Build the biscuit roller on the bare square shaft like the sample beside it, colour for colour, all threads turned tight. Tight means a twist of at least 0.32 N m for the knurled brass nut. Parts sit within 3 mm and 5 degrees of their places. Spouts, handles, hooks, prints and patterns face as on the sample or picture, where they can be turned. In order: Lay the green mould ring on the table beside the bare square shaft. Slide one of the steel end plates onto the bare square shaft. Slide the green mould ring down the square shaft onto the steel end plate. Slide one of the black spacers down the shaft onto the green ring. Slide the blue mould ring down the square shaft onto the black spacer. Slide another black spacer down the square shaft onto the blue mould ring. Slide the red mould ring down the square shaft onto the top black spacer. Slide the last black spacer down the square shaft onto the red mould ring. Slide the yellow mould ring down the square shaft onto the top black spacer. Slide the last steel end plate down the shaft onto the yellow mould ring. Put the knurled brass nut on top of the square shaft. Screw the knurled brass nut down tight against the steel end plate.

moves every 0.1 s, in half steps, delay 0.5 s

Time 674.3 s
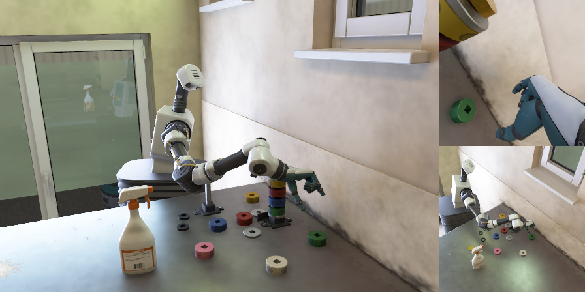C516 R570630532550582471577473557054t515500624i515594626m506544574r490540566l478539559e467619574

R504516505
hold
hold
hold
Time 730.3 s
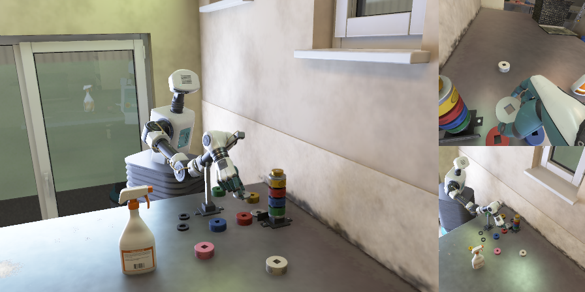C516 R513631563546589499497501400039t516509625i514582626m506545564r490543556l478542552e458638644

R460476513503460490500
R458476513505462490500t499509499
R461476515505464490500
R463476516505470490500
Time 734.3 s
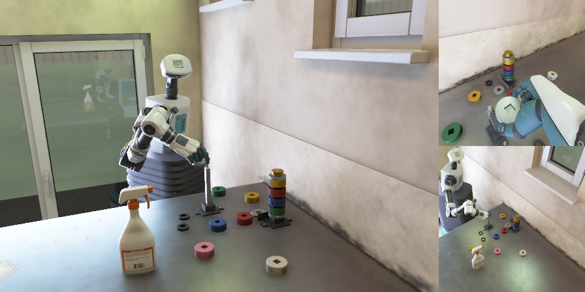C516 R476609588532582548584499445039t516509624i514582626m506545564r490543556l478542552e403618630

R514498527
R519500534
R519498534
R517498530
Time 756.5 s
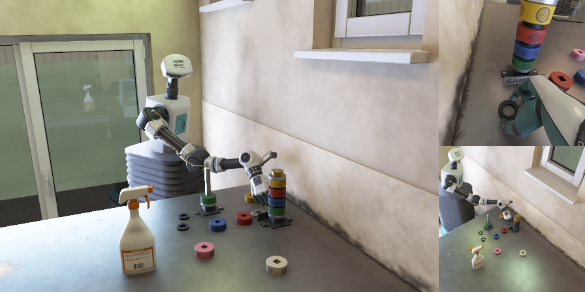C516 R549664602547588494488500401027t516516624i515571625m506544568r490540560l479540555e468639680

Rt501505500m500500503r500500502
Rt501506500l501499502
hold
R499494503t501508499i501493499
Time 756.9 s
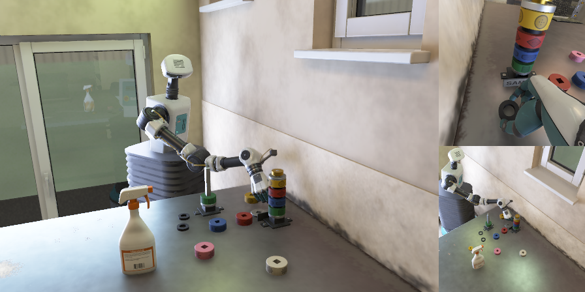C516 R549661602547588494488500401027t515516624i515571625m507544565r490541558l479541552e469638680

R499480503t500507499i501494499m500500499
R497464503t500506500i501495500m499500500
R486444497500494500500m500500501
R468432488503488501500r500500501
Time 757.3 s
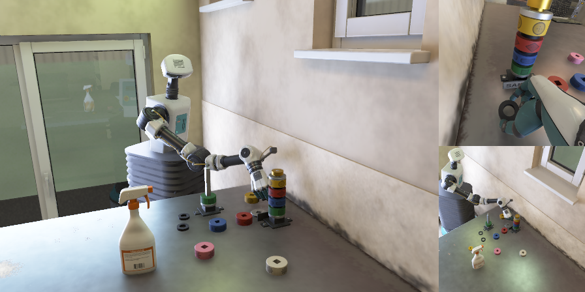C516 R549659602547588494488500401028t516515624i515571625m507544567r490541559l478541554e469638680

R444424482502480499500
R428422484502474499500
R419424489502472499500
R418422492501470497500
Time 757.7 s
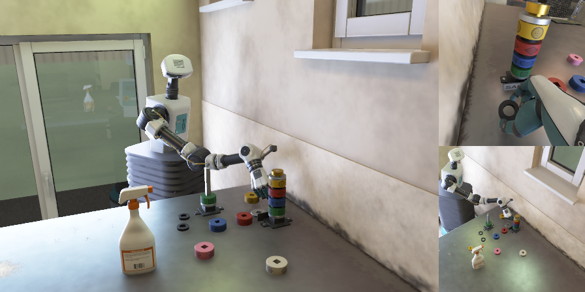C516 R549656602547588494488500401027t516516624i515572626m506544567r490541560l479540554e470637680

R417426495501470497500i501493498
R417426495499470498500t501507499i501492498m500500499r500500499
R416424497499470496500t501508499m500500498r499501498l500501499
R416426499499470496500t501510499i501492499
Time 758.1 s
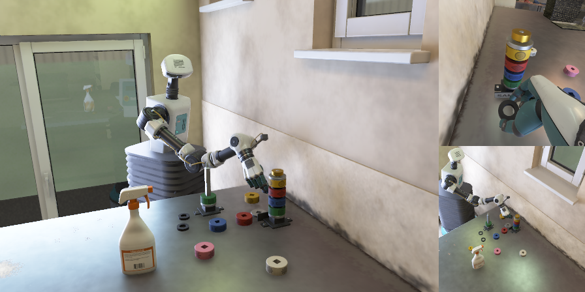C516 R539643599547588501500501400027t516516625i515572626m506544568r490541560l479540554e466638674

R415428502499470498500t501511498i501491498m500501497r500501498l500501498
R415430502499472498500r500501498
R412434503498472501500m500501498r500501498l500501498
R408444504499474503500t501509499r500501498
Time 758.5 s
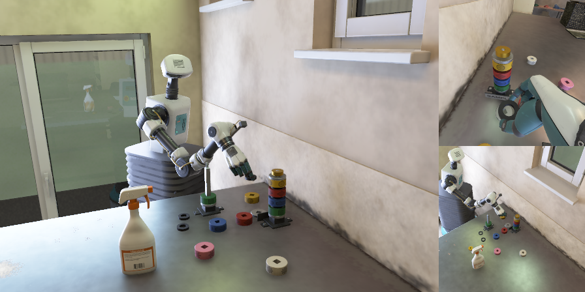C516 R522628598547587511521501402027t516515625i515571625m507544568r490541560l479540554e456640662

R412468505500480504500
R422494503500486504500
R444506504501492504500
R463502503
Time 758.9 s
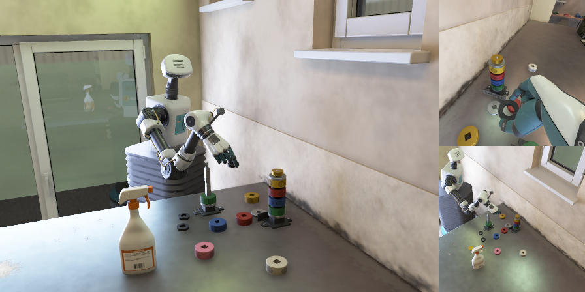C516 R505614598546587519541499409027t516516624i515572625m507545564r490542558l478541552e441636648

R482498503t500507499i500493499
Rt500505500i500496500m500499501r500499502l501499501
Rm500499503r500499503l501499502
Ri501495499m500499503r500499503l501499503
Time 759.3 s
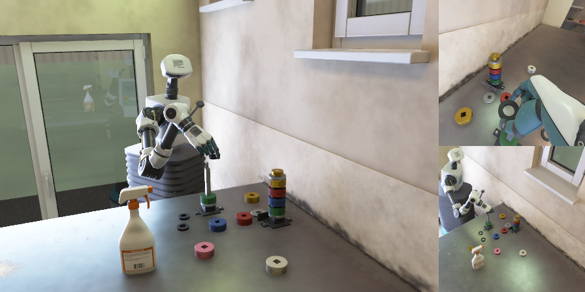C516 R488608598540588524554499416027t517516624i515571625m507545563r490543556l478542551e417631636

Ri501494499m500500503
R499500503
R499506503
R499512503
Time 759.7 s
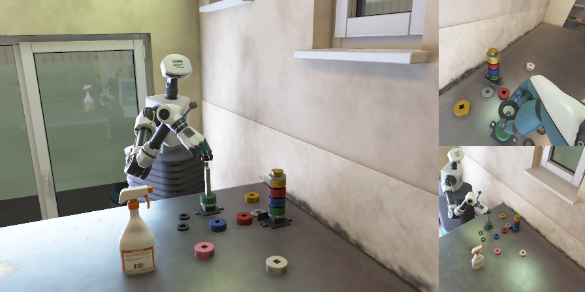C516 R482608598539588526555500416028t517516624i515572626m507545564r490543556l478542551e406629634

R499514503
R499516503
R499524503
R499526503
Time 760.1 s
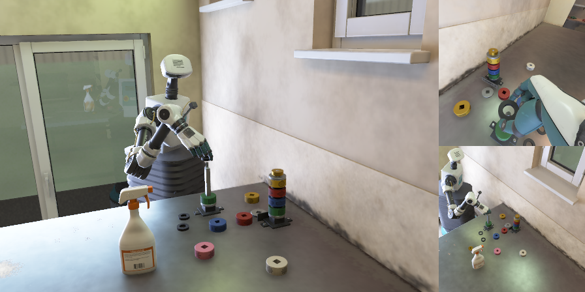C516 R482609598539588526555500416027t517515625i515572626m507544567r490542560l479541554e406629634

R499524503
R499518503
R501518504
R501526504
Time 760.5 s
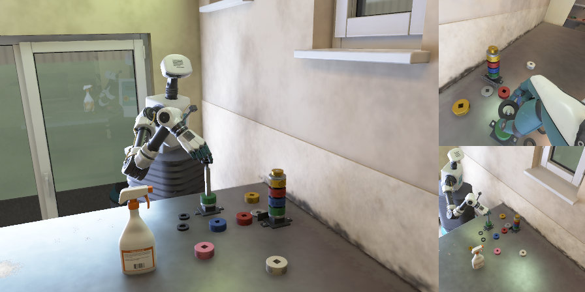C516 R482612598539588526555500416027t517515625i515572626m507544568r490542560l479541554e403630635

R501540502
R499558503
R499570503
R499576503
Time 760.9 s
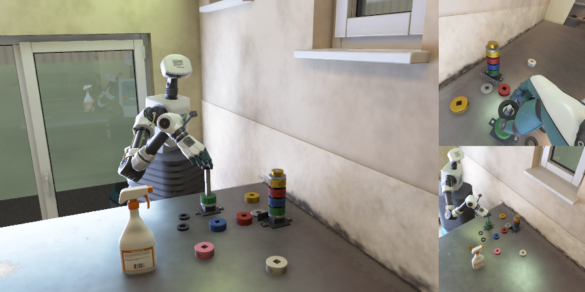C516 R482618598539588526555500416027t517515625i515572626m507544568r490542560l479541554e399632636

R499572503
R501562502
R501546502
R501530502
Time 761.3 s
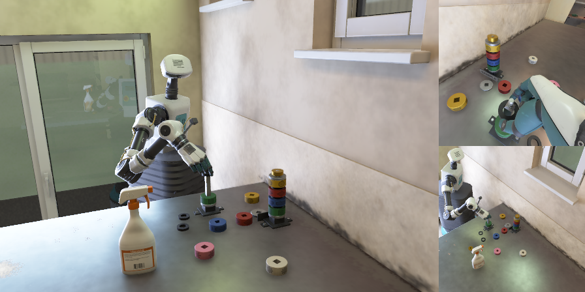C516 R482626598539588526555500416027t517515625i515572626m507544568r490542560l479541554e394634638

R500518504
R499508503
hold
hold
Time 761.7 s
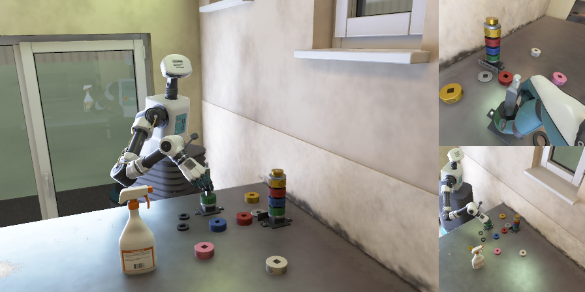C516 R482641598539588526555500416027t517515625i515572626m507544568r490542560l479541554e389639643

Rt499503500i500498500
Rt499500500i499500500
Rt500498500i500502500
Rt500496500i500505500
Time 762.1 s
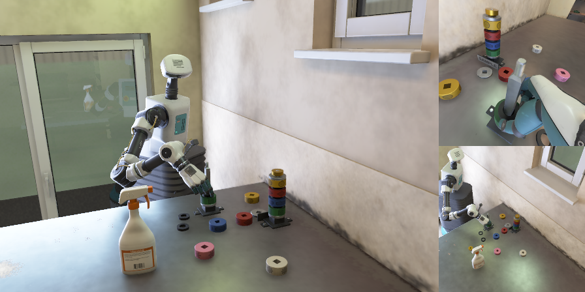C516 R482646598539588526555500416027t517515625i515572626m507544568r490542560l479541554e388642645

Rt500491500i500513500m500500502r500499502l500499501
Rt499493500i500515500m500499504r500498503l500498503
Rt499499499i500510499m500499505r500499505
Ri500501500l501499502
R496488501t499493500i500507500m500500502r500500502l500500502
R487474494m500500501r500500502l500500502
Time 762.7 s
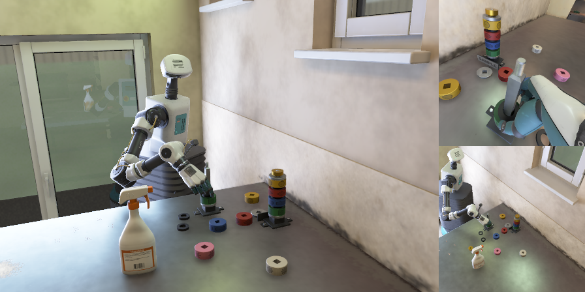C516 R482647598539588526555500416032t516512625i515574625m507544568r490542560l479541554e388642645

R476462475498498501500m500500501
R469458450499496503500
R480466424499494503500
R506482406500494500500
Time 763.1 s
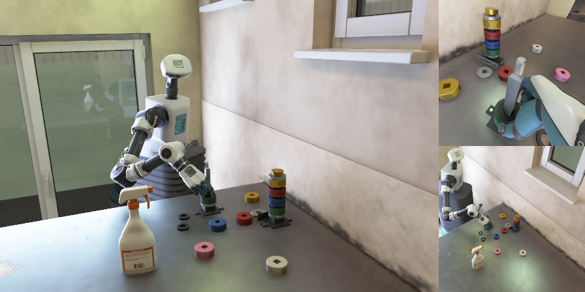C516 R482647598539588526555500416041t515509624i515586625m507543573r490540565l479539557e388642645

R534504402500494500500
R552520410499494498500
R559530423
R553536436497498499500
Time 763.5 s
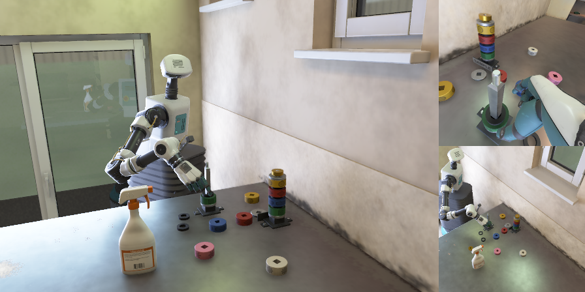C516 R477640590538589526556500417053t515500625i515593625m507543574r490540566l478539559e384634641

R540536453498498501500
R522534473
R508524488
R501510497
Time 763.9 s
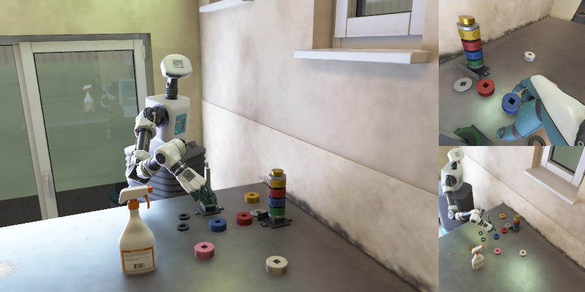C516 R484642571537588529560500420053t515500625i515593625m507543574r490540566l478539559e407635638

hold
hold
hold
hold
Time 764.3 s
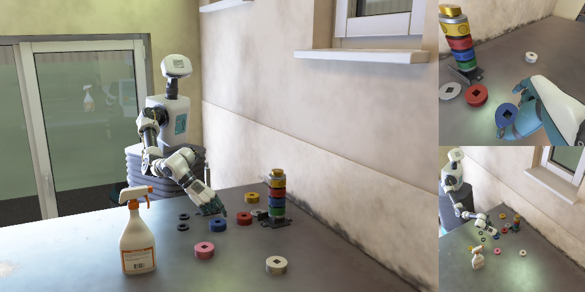C516 R491649562537588529561500421053t515500625i515593625m507543574r490540566l478539559e424629637

hold
R499510503
R499524503
R500538504
R500540504
R500538504
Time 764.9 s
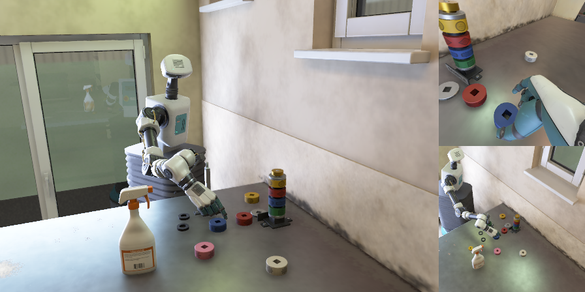C516 R491651562537588528561500421053t515500625i515593625m507543574r490540566l478539559e424630637

R499526503
R499512503
hold
hold
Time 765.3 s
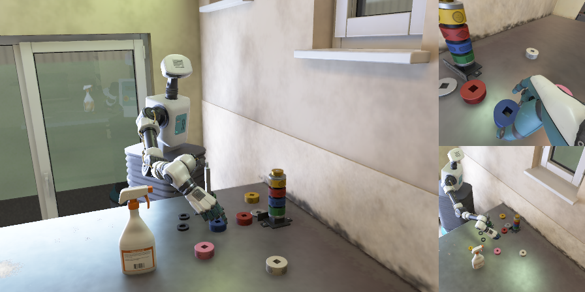C516 R491657562537588529561500421053t515500625i515593625m507543574r490540566l478539559e424631638

R500496504t500504500i500495500
hold
Ri500495500
Rt500503500i500495500
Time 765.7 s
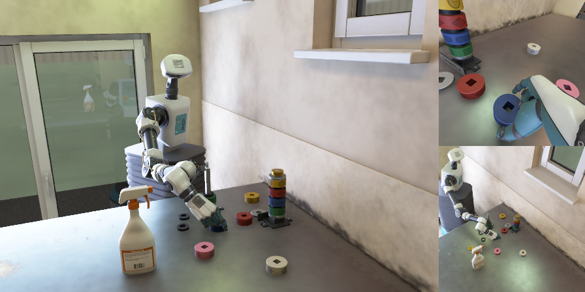C516 R491662561537588528561500421053t515500625i515593625m507543574r490540566l478539559e424633639

Rt500503500i500495500
Rt500503500i500495500
Rt500503500i500495500
Rt500503500i500495500
Rt500499500i500499500
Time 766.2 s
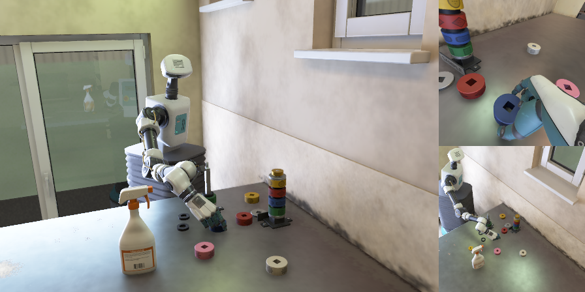C516 R491662562537588528561500421047t515504625i515588625m507543574r490540566l478539559e424633639

Rt501507500i501493500m500500499r500500499
Rt501516499i501485498m500500497r500500497l501501498
Rt501521498i501480497
Rm500500497r500500497l501501497
Rt501522498i502479497m500500497r500500497
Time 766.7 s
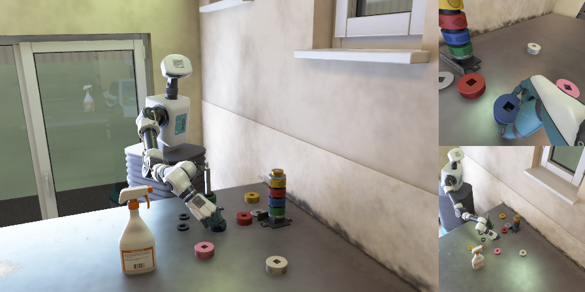C516 R491662562537588528561500421041t515506625i515582625m507543574r490540566l478539559e424633639

Rm500500497r500500497l500500498
Rm500500497r500500497l500500498
hold
Rm500500497r500500497l500501498
hold
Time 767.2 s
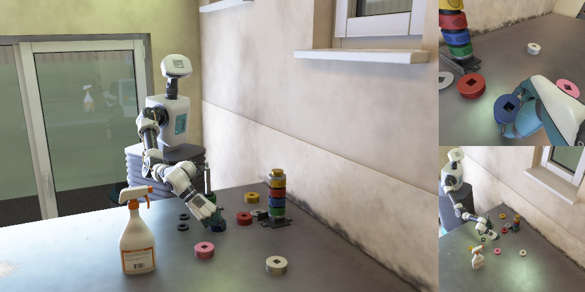C516 R491662562537588528561500421038t515508624i514580625m507543570r490540563l479540556e424633639

hold
R500494504m500501498r499501498l500501498
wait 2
R500480504m500501499r500502499
R500462504
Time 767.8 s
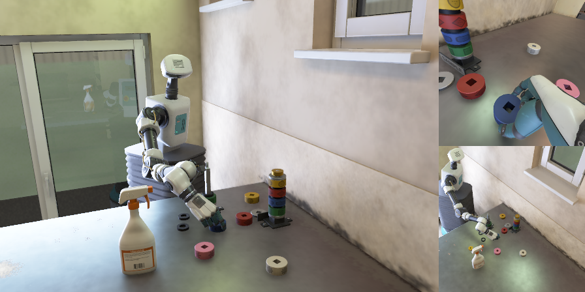C516 R491662562537588528561500421038t515508625i515580625m507543566r491540558l479540553e424633639

R499438509
R495424515
R492406524500498500500
R491398533
R491394540501496497500
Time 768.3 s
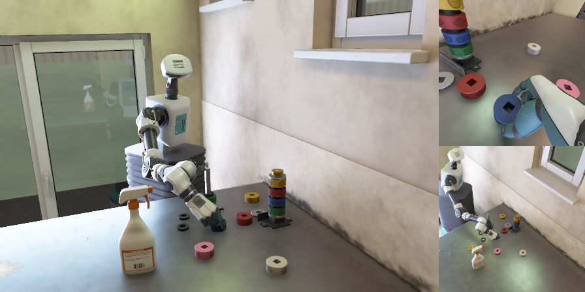C516 R491661562537588529561500421039t515508625i515580625m507545563r490542556l478542551e424633639

R487396541
R488394543501496497500
R487396545
R487398550
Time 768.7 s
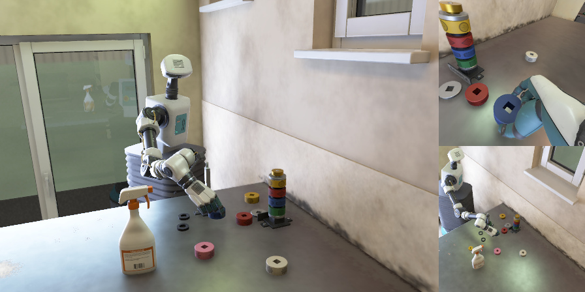C516 R491648564537588528561500421039t515508625i515580625m507545563r490543556l478542551e422631637

R485402552499498498500
R483412562499496498500
R482430573500496500500
R484466577501496502500
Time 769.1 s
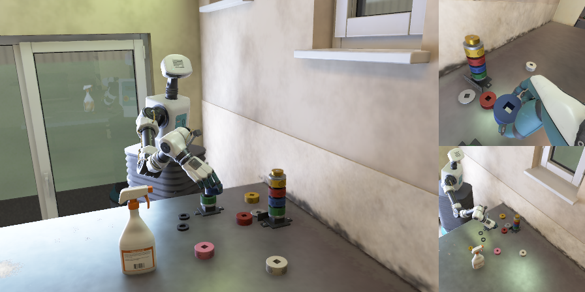C516 R489627572537588529562499422039t515508625i515580625m507545563r490543556l478542551e419628635

R487500573501498504500
R489512557
R491508540
R496502523
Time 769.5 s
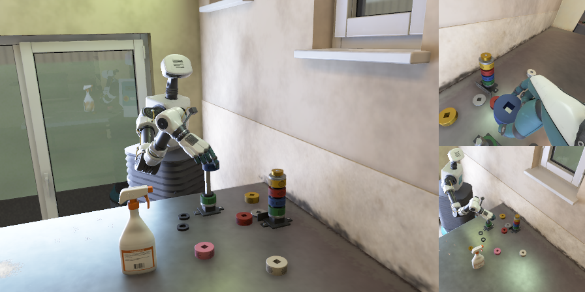C516 R486608582538588529564498423039t515508625i515580625m507545563r490543556l478542551e417623633

hold
R501496504500498500500
hold
hold
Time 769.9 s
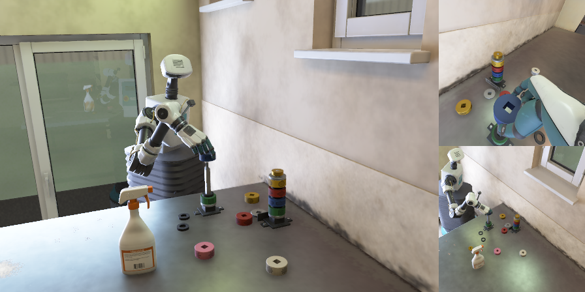C516 R483605596536588530564500423039t515508625i515580625m507545563r490543556l478542551e409625633

R498502501
R496508501
R498514501
R499518503
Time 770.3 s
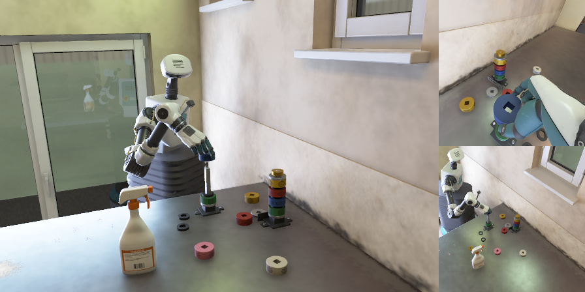C516 R482606598536588530565500424039t515508625i515580625m507545563r490543556l478542551e406626633

R499524503
R500528504
R500526504
R501522504
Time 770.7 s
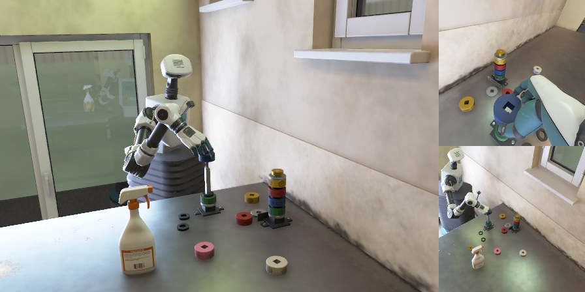C516 R482607598536588530565500424039t515508625i515580625m507545563r490543556l478542551e405626633

R501522502
R499530503
R499550503
R499566503
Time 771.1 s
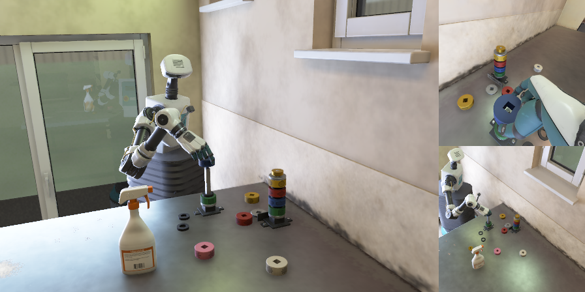C516 R482612598536588530565500424039t515508625i515580625m507545563r490543556l478542551e401628634

R499576503
R499574503t500522497
R501562502
R501546502
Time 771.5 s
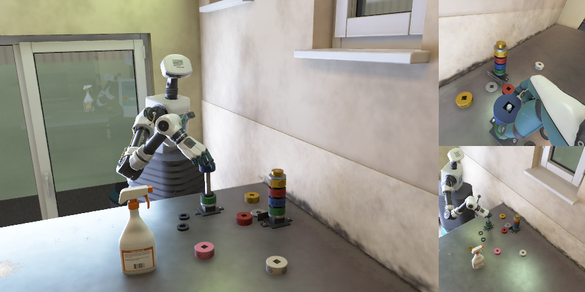C516 R482619598536588530565500424039t515508625i515580625m507545563r490543556l478542551e397630635

R501528502
R499516503
R499506503
hold
